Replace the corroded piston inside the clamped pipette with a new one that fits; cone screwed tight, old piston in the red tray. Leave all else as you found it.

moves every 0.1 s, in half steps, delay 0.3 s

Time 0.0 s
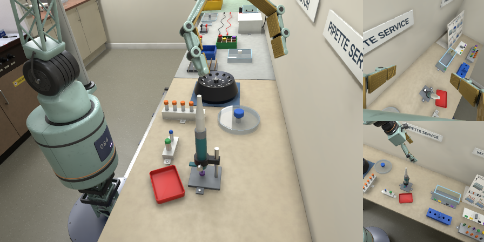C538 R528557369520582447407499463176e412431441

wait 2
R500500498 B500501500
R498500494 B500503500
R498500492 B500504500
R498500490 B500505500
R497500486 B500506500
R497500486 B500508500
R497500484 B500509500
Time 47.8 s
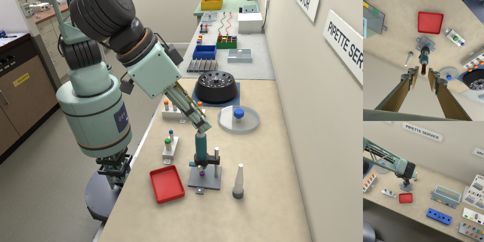C538 R503597377549586513475500597029e419442440

R500494500
R500480500
R500466500
R498460500
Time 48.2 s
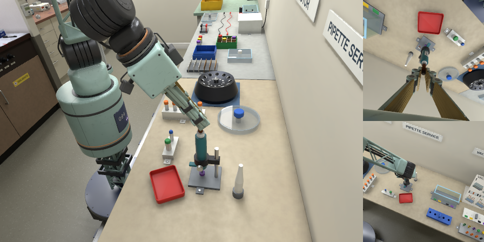C538 R503597377549587513475500597013e419442440

R498450498496500500500
R496438498490498502500
R488440499482496507500
R474454499473496513500
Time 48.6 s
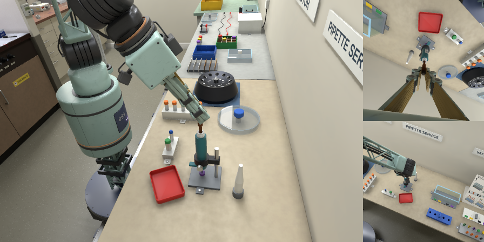C538 R503591377548587513475500597013e417440443

R458472498469496517500
R444490495469496521500
R438510493471496525500
R440526493473492527500
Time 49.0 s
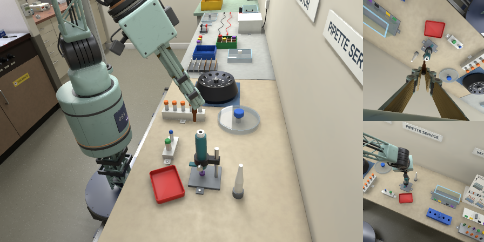C538 R499579377543590500471514595013e411435456

R448538496475488529500
R458548496477486531500
R468552497479484529500
R474556499483480529500
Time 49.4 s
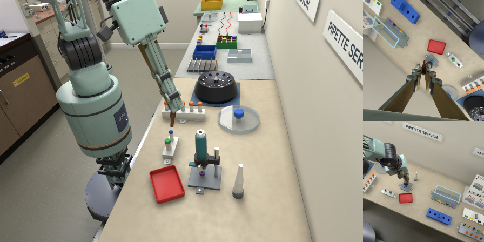C538 R486581375529594482463528589013e407431467

R478558499485478529500
R484560499485478527500
R486560499487476527500
R488560499489476528500
